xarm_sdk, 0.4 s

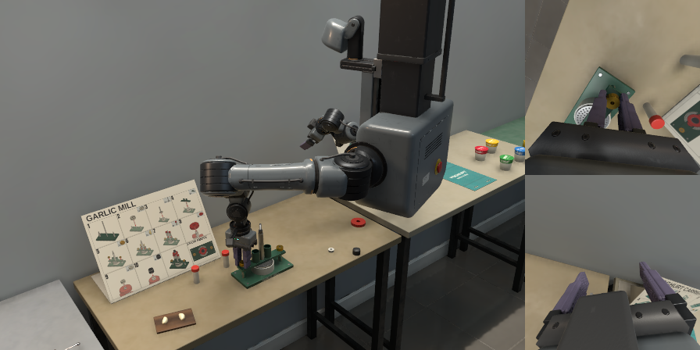R 514 -337 1140, 71 -40 -58, -3 -84 54, 94. L 437 226 892, 0 0 -100, 99 10 0, 24. Base. Camera -520 1369 1919, 54 -72 -43, -81 -58 -4
right.set_servo_cartesian([514.2, -337.2, 1140.2, 137.2, -37.4, 27.2])
right.set_gripper_position(850)
left.set_servo_cartesian([436.8, 226.2, 892.3, -179.8, 0.1, 95.8])
left.set_gripper_position(215)
base.move(0.0, 0.0, 0.0)

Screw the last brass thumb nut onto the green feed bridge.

right.set_servo_cartesian([513.9, -337.4, 1140.1, 137.2, -37.4, 27.2])
left.set_servo_cartesian([437.0, 226.2, 890.2, -180.0, 0.5, 41.9])
left.set_gripper_position(5)
base.move(0.0, -0.1, 0.0)
